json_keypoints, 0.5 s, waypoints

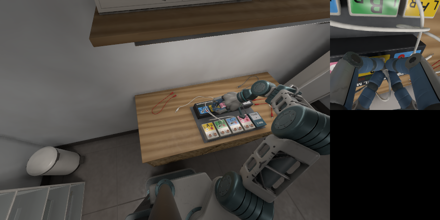R 350 525 88, -39 26 -89, -69 56 46, 12, tips 0 -16 155, 15 0 156, 0 14 156, -14 0 156. Base. Head 78 60. Camera -46 229 698, 10 49 -87, 98 -21 0
{"arm": {"points": [396.8, 493.6, 193.9, 361.4, 515.7, 80.3, 339.6, 533.5, 95.0], "thumb": [0.0, -16.3, 155.5], "index": [14.6, 0.0, 156.4], "middle": [0.0, 14.5, 155.5], "ring": [-14.5, 0.0, 155.8]}, "base": [0.0, 0.0, 0.000], "head": [1.363, 1.048]}

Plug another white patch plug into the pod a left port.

{"arm": {"points": [397.1, 493.8, 195.9, 367.3, 511.2, 78.5, 334.3, 538.2, 100.7], "thumb": [0.0, -23.8, 157.7], "index": [23.7, 0.0, 157.6], "middle": [0.0, 23.7, 157.7], "ring": [-23.6, 0.0, 157.7]}, "base": [-0.1, 0.0, 0.000]}
